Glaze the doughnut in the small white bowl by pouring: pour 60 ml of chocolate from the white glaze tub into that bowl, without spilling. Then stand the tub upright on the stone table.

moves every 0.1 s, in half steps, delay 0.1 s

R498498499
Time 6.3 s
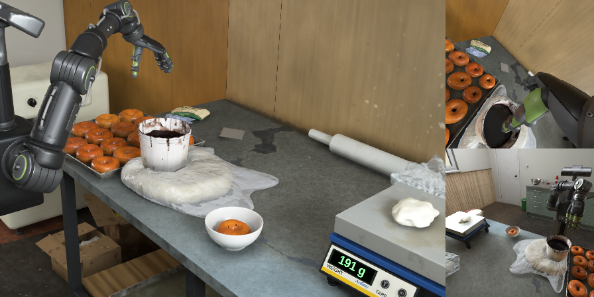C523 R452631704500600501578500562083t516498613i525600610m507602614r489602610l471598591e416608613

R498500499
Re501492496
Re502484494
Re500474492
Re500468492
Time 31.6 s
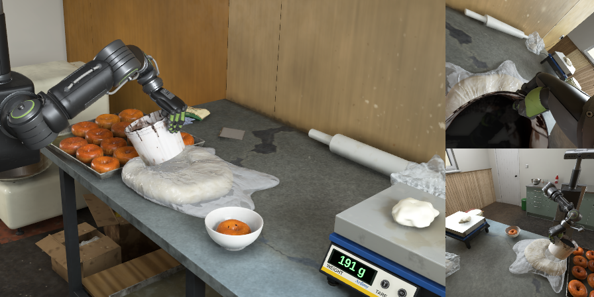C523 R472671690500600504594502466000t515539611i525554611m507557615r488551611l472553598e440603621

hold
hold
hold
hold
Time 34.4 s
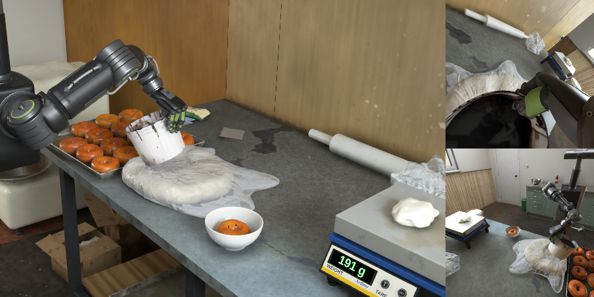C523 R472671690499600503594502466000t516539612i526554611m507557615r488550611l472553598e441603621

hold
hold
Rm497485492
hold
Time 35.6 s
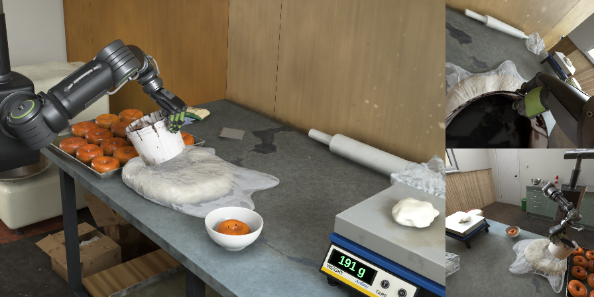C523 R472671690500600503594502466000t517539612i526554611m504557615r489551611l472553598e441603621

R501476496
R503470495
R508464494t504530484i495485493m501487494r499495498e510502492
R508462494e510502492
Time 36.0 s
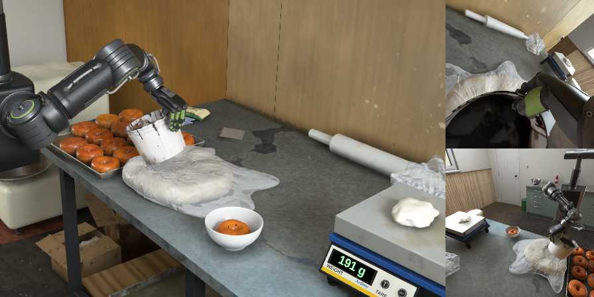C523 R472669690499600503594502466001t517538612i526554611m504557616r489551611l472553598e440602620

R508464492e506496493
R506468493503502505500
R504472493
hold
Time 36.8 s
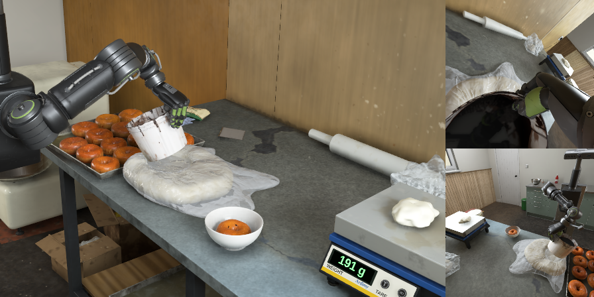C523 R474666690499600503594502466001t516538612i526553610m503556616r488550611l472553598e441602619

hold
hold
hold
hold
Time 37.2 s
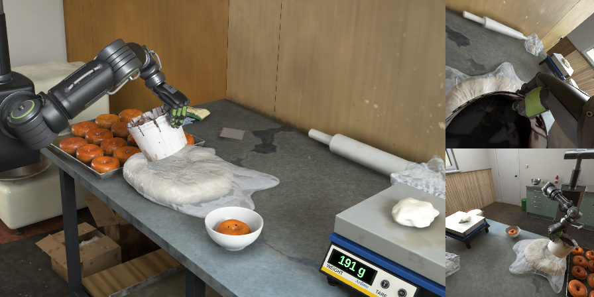C523 R474666690499600503594502466001t516538612i526553610m503556616r488550611l472553598e441602619

hold
hold
hold
hold
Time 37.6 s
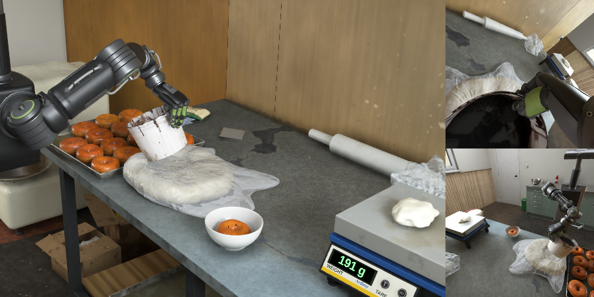C523 R474666690499600503594502466001t516538612i526553610m503556616r488550611l472553598e441602619

hold
hold
hold
hold
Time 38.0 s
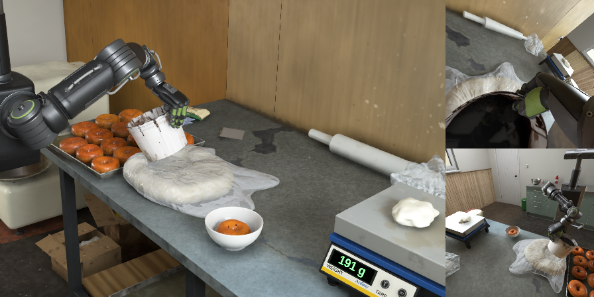C523 R474666690499600503594502466001t516538612i526553610m503556616r488550611l472553598e441602619

hold
hold
hold
hold
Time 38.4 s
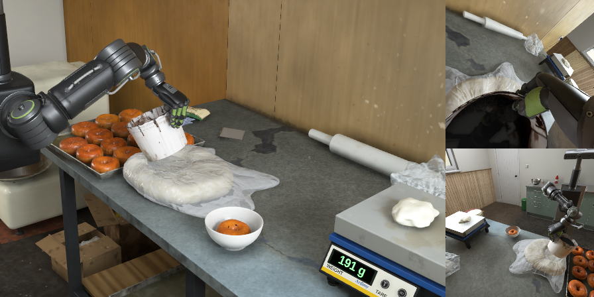C523 R474666690499600503594502466001t516538612i526553610m503556616r488550611l472553598e441602619

hold
hold
hold
hold
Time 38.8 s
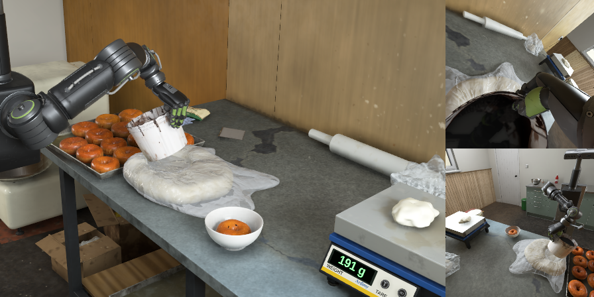C523 R474666690499600503594502466001t516538612i526553610m503556616r488550611l472553598e441602619

hold
hold
hold
hold
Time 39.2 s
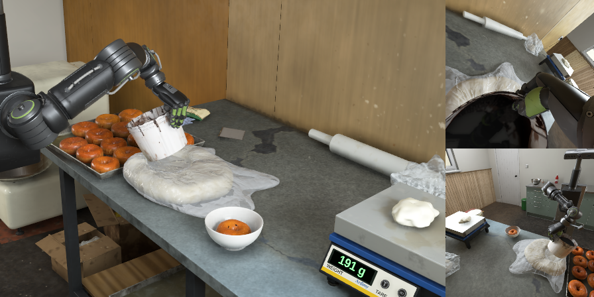C523 R474666690499600503594502466001t516538612i526553610m503556616r488550611l472553598e441602619

hold
hold
hold
hold
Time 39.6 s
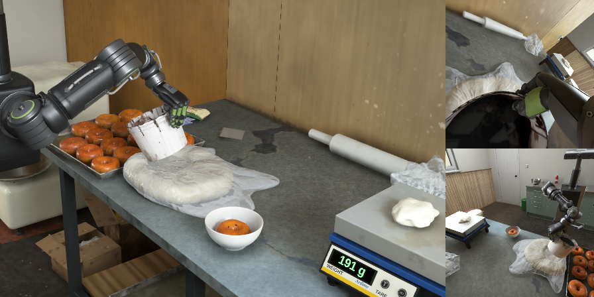C523 R474666690499600503594502466001t516538612i526553610m503556616r488550611l472553598e441602619

hold
hold
hold
hold
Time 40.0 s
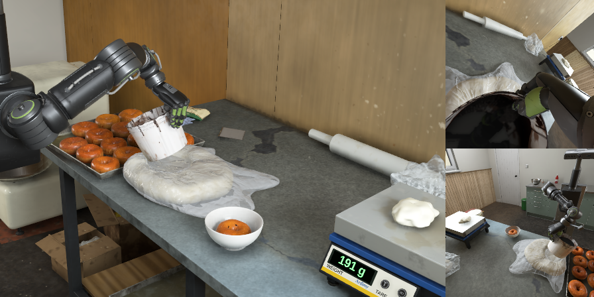C523 R474666690499600503594502466001t516538612i526553610m503556616r488550611l472553598e441602619

hold
hold
hold
hold
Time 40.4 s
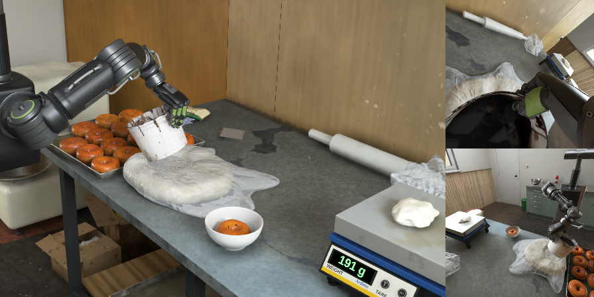C523 R474666690499600503594502466001t516538612i526553610m503556616r488550611l472553598e441602619

hold
hold
hold
hold
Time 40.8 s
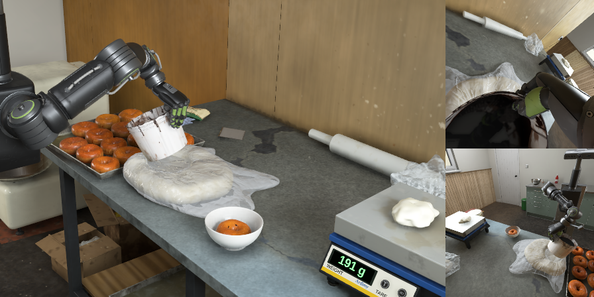C523 R474666690499600503594502466001t516538612i526553610m503556616r488550611l472553598e441602619

hold
hold
hold
hold
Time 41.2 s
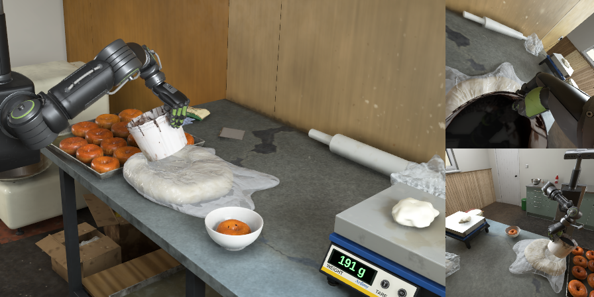C523 R474666690499600503594502466001t516538612i526553610m503556616r488550611l472553598e441602619

hold
hold
hold
hold
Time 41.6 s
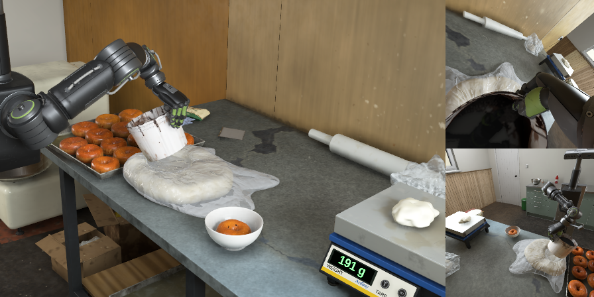C523 R474666690499600503594502466001t516538612i526553610m503556616r488550611l472553598e441602619

hold
hold
hold
hold
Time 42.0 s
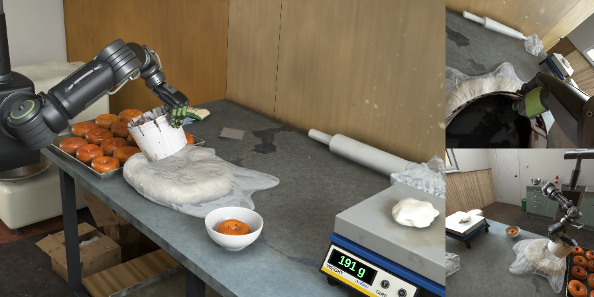C523 R474666690499600503594502466001t516538612i526553610m503556616r488550611l472553598e441602619

hold
R501472496501502502500
R499464496502502501500
R499458496501502498500r501497499
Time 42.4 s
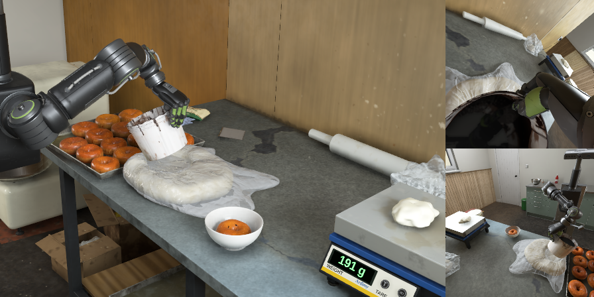C523 R474665690500600502594500465001t516538612i526553610m503556615r488549610l472553598e441602620

R497456495501500496500
R497450495501500496500
R497448495501502496500
R499448496501502496500
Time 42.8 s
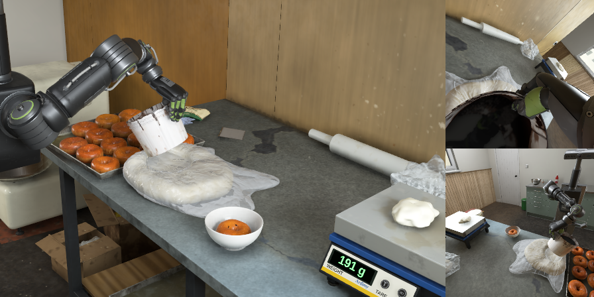C523 R473660690505600500594495466001t516537612i525553610m503556616r489550610l472553598e439600620

R499450496503502497500
R499452496503502497500
R498456493502502499500
R497462495504500501500
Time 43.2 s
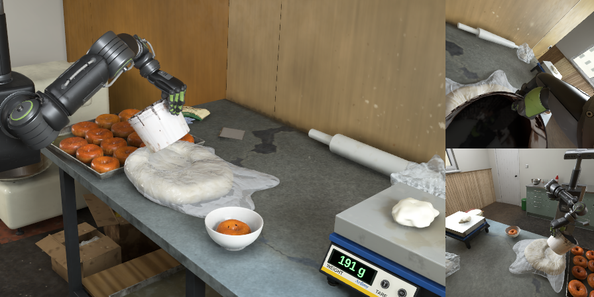C523 R473656690511599498593489466002t516537612i525553610m503556616r489550611l472553598e436598621

hold
hold
hold
hold
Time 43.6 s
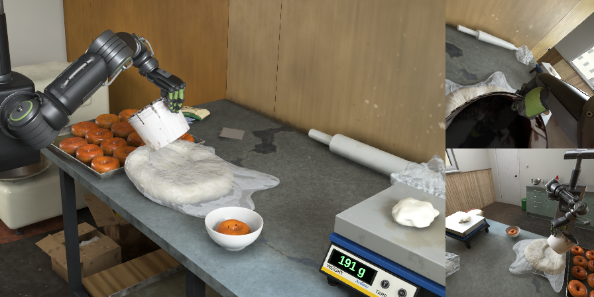C523 R473655690512599497593488466002t516537612i525553610m503556616r489550611l472553598e436597621

hold
hold
hold
hold
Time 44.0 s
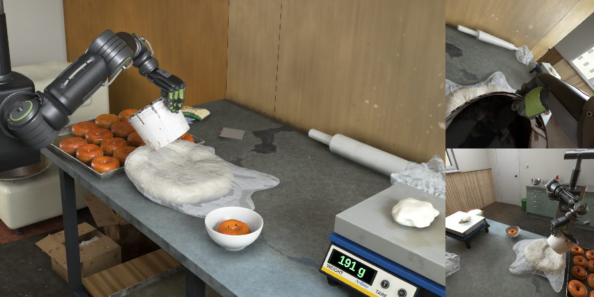C523 R473655690512599497593488466002t516537612i525553610m503556616r489550611l472553598e436597621

hold
hold
hold
hold
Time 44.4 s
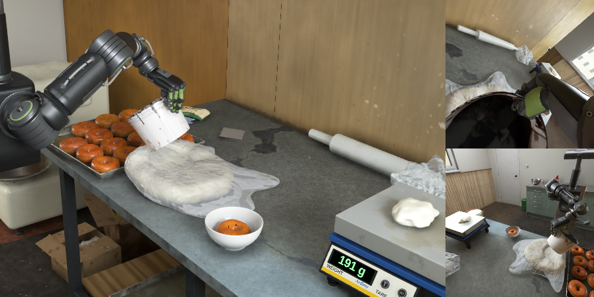C523 R473654690512599497593488466002t516537612i525553610m503556616r489550611l472553598e436597621

hold
hold
hold
hold
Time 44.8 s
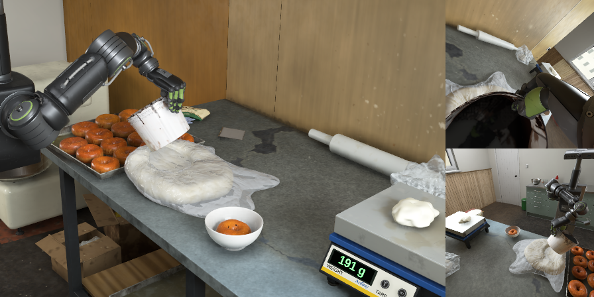C523 R473654690512599497593488466002t516537612i525553610m503556616r489550611l472553598e436597621

hold
hold
hold
hold
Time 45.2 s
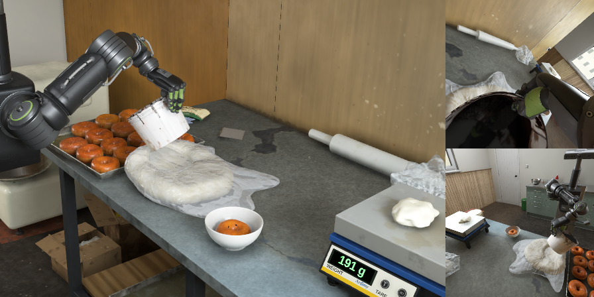C523 R473654690512599497593488466002t516537612i525553610m503556616r489550611l472553598e436597621

hold
hold
hold
hold
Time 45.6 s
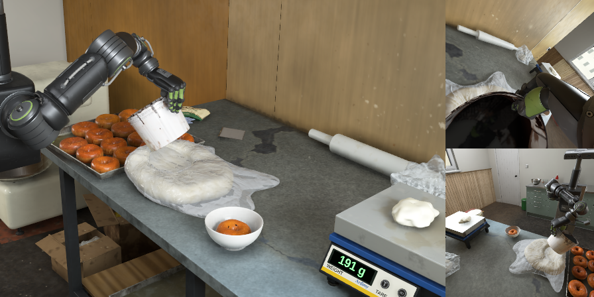C523 R473654690512599497593488466002t516537612i525553610m503556616r489550611l472553598e436597621

hold
hold
hold
hold
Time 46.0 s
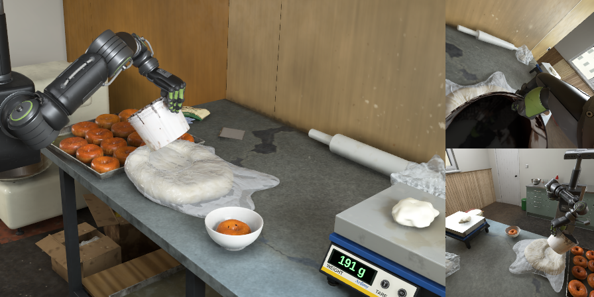C523 R473654690512599497593488466002t516537612i525553610m503556616r489550611l472553598e436597621

hold
hold
hold
hold
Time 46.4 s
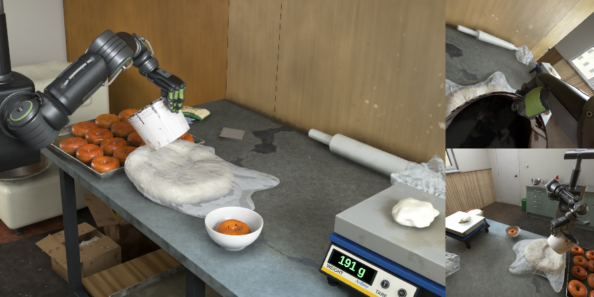C523 R473654690512599497593488466002t516537612i525553610m503556616r489550611l472553598e436597621

hold
hold
hold
hold
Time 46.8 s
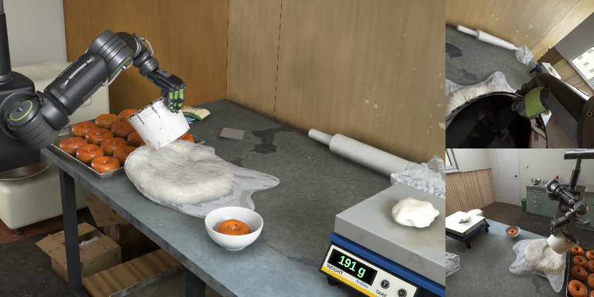C523 R473654690512599497593488466002t516537612i525553610m503556616r489550611l472553598e436597621

hold
hold
hold
hold
